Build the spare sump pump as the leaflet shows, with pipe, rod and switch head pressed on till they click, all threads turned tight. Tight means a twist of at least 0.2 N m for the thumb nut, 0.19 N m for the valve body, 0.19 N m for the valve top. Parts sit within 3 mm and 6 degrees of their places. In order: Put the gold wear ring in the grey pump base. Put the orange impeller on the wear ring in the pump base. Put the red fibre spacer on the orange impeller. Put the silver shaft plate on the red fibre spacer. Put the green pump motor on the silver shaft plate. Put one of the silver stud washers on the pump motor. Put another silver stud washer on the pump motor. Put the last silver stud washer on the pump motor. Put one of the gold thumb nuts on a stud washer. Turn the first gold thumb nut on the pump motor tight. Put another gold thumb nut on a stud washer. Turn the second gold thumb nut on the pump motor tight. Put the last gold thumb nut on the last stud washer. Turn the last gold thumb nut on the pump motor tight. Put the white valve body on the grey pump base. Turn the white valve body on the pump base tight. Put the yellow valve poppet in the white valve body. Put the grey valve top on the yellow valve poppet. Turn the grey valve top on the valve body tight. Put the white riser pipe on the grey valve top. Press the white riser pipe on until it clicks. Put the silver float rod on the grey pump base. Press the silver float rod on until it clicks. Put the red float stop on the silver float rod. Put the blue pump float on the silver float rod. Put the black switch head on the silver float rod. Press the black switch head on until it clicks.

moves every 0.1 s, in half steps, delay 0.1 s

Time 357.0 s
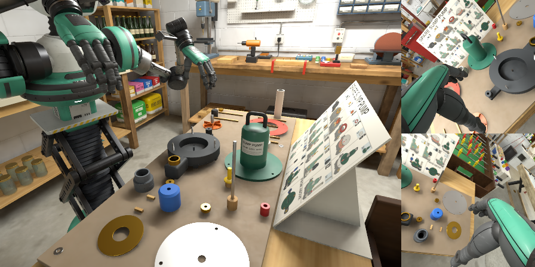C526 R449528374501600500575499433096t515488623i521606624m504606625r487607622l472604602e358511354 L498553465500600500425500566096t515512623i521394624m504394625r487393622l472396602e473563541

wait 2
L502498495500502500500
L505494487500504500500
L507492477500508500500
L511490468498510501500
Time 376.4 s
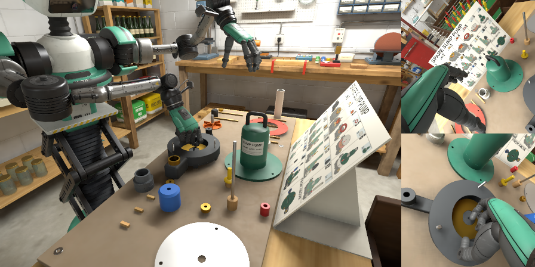C526 R489597432486597518574522437025t517520606i517576607m506543571r490540563l478540557e408541387 L534535449500600500432500573096t515512623i521394624m504394625r487393622l472396602e488526535

Ri500499500m500500503r500500502l500500502
Rr500500502l501500502
Rr500500502
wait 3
Li501500500r500508501l500501501
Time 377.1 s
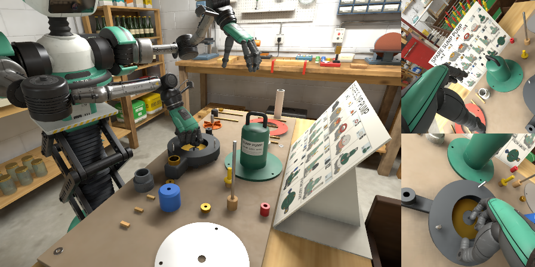C526 R489597432486597518574522437025t516519606i517575607m506543574r490540566l479539560e408541387 L534535449500600500432500573096t515512623i521394624m504394625r487393622l472396602e488526535

Li502500500m501500500r500538496l502520507
Li502500500m502500500r502563471l505552499
Lr502554450l507563471
Lr503527451l505542452
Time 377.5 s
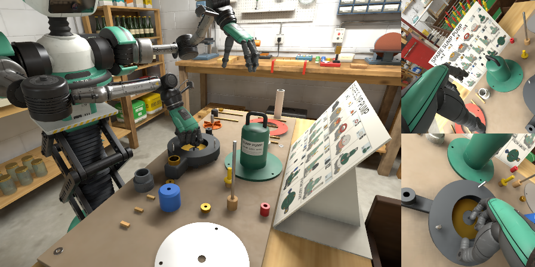C526 R489597432486597518574522437025t516519606i517575607m506543574r490540566l479539560e408541387 L534535449500600500432500573096t515512623i523394624m506394625r489455595l477447601e488526535

Li501500500r501505472
Ll500500484
Ll501500498
R500492500 L499496503t500495501i500509501m500506500r500500499l501500497
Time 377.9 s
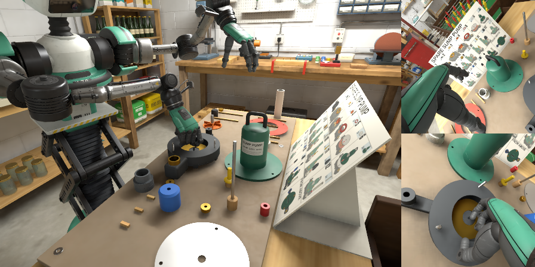C526 R489597432486597518574522437025t516519606i517575607m506543574r490540566l479539560e408541387 L534535449500600500432500573096t515512623i524395624m506394625r490460567l479462563e488526535

R500480500 L496490506500502500500t500489501i500514501m500511500r500500499
R495464494 L491498518500504500500t500489501i500514500m500512500
R487450482498500501500 L485518534500504500500t500487500i500511500m500512500l500500499
R475444466497500499500 L479536545500506500500t500488500i500512500m500512500
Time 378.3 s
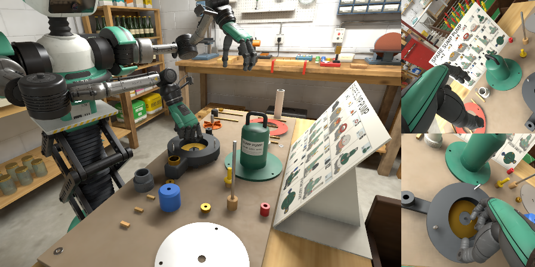C526 R488590430486598517574522437025t516519606i517575607m506543574r490540566l479539560e407538385 L532536452500600500433500574076t515500624i524411625m506407625r490460566l479461560e486526539

R460444444496498497500e462472443 L476550551501506502500t500487500i500513500m500512500
R448448427496498497500e446472433 L474558552501506502500t500487500i500512500m500512500
R445452422496498497500e438476434 L475560550t500489500i500506500m500512500
R444454420496498497500 L477562549498504501500t500490500i500505500m500510500
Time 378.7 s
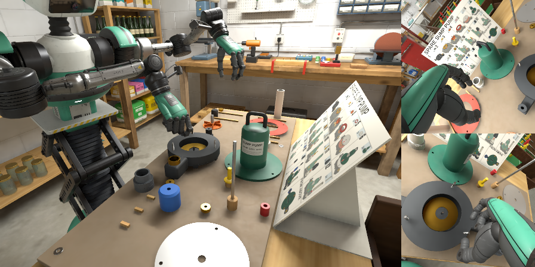C526 R478579415489598514575518437025t516519606i517575607m506543574r490540566l479539560e396532371 L527547463500600500436500577045t515484624i524425625m506422625r490460566l479461560e476524554

R444456420 L477564549498506501500t500498500i500504500m500505500
R444458420497500499500 L478564551t500498500m500503500
R446460419495498498500 L479564548501504502500t500498500m500502500
R445460418e423480459 L479564548501506502500t501485497i499507499m500508498r500499498l500499498e455484535
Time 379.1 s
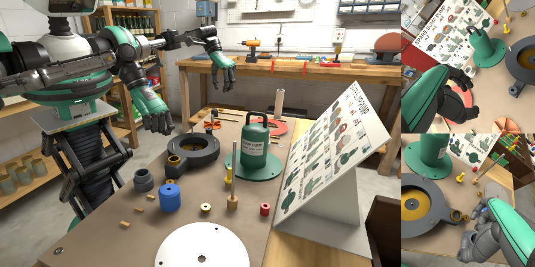C526 R467570397491599511576514437025t516519606i517575607m506543574r490540566l479539560e381530360 L522562474500600500439500579036t515480624i524429625m506428625r490460566l479461560e464519565

R443460418497500499500e419480465 L478566546t500499500i500501500m500501500r500500499l500499500
R444460420496500497500e417486471 L479566545500504500500t500501500i500499500r500500501l500500501
R444460420496498497500e419488479 L481566544500506500500r500500501
R443462418497498499500e419490483 L483566539m500498500
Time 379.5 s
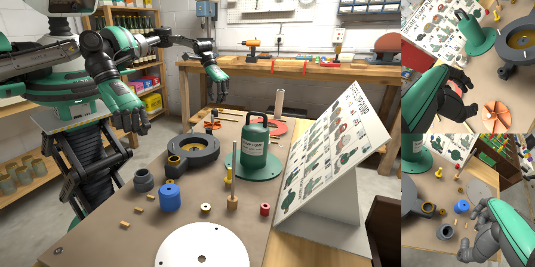C526 R455561379493599509577511437025t516519606i517575607m506543574r490540566l479539560e363526353 L517577484500600500442500582032t515477624i524430625m506430625r490460566l479461560e454515571

R445460418497498499500e421488489 L486562531500502500500
R445462418496500497500 L490550520500502500500
R445460418496500497500 L494532512500502500500
R443462418496498497500 L498518505
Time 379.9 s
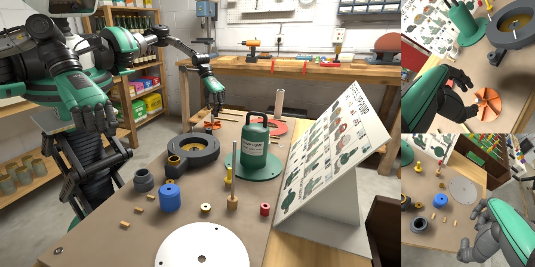C526 R443552361495600506578508438025t516519606i517575607m506543574r490540566l479539560e346524351 L515587488500600500443500582033t515477624i524429625m506429625r490460566l478461560e452514572

R443462418
R443462418497500499500
R443462418495500498500 L499500498
R443464418496498497500e448492512
